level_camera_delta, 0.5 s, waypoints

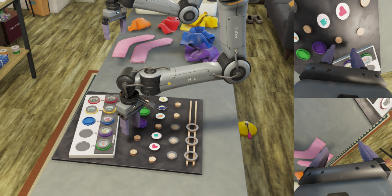R -157 622 1484, 0 100 0, -69 0 -73, 94. L -68 787 978, 0 100 0, -65 0 -76, 49. Base. Camera 859, 0 56 83, 100 1 0

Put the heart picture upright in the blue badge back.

R500500500500500500500 L584518453500496500500 B500500500
